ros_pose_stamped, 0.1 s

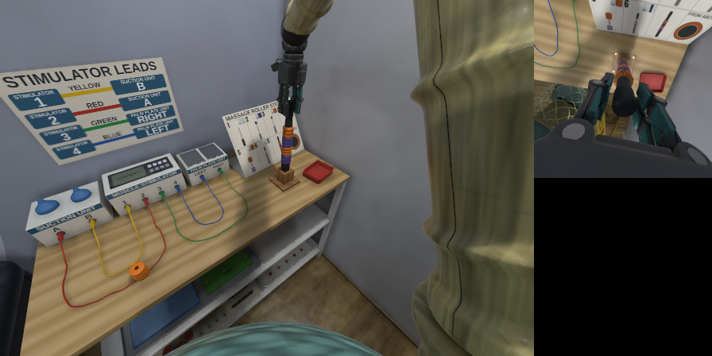R 821 -199 351, 0 0 -100, 38 -93 0, 40. Head -9 40. Camera 134 -13 616, 76 -11 -65, -15 -99 0
pose: {position: {x: 0.8212, y: -0.1988, z: 0.3514}, orientation: {x: -0.981, y: -0.193, z: -0.002, w: 0.001}}
gripper: {position: 0.0402}
head: {pan: -0.149, tilt: 0.701}

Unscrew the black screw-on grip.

pose: {position: {x: 0.8214, y: -0.1995, z: 0.3511}, orientation: {x: -0.985, y: -0.175, z: 0.000, w: -0.003}}
gripper: {position: 0.0223}
head: {pan: -0.150, tilt: 0.700}
